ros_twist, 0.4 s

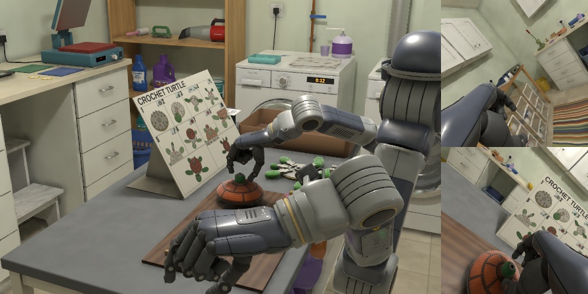R 528 106 88, 23 6 -97, 94 25 24, 23, tips 15 20 124, 16 73 126, 6 43 74, -10 40 66, -22 39 59. L 179 679 225, 36 34 -87, -64 -59 -50, 27, tips 15 -18 124, 15 -76 125, 7 -44 74, -10 -40 66, -21 -39 60. Base. Camera -176 1064 597, 59 -73 -35, -78 -63 0

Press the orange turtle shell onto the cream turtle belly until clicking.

right_twist: {linear: {x: 0.000, y: -0.001, z: -0.022}, angular: {x: 0.00, y: 0.00, z: 0.00}}
right_gripper: {position: 0.005}
right_thumb: {thumb_x: 0.003, thumb_y: 0.039, thumb_z: -0.007}
right_index: {index_x: 0.003, index_y: -0.037, index_z: -0.009}
right_middle: {middle_x: 0.000, middle_y: -0.001, middle_z: -0.003}
right_ring: {ring_x: 0.000, ring_y: 0.002, ring_z: -0.007}
right_little: {little_x: 0.000, little_y: -0.001, little_z: -0.004}
left_twist: {linear: {x: 0.000, y: 0.000, z: 0.000}, angular: {x: 0.00, y: 0.00, z: 0.00}}
left_gripper: {position: 0.027}
left_thumb: {thumb_x: 0.000, thumb_y: 0.000, thumb_z: 0.000}
left_index: {index_x: 0.000, index_y: 0.000, index_z: 0.000}
left_middle: {middle_x: 0.000, middle_y: 0.000, middle_z: 0.000}
left_ring: {ring_x: 0.000, ring_y: 0.000, ring_z: 0.000}
left_little: {little_x: 0.000, little_y: 0.000, little_z: 0.000}
cmd_vel: {linear: {x: 0.000, y: 0.000}, angular: {z: 0.000}}
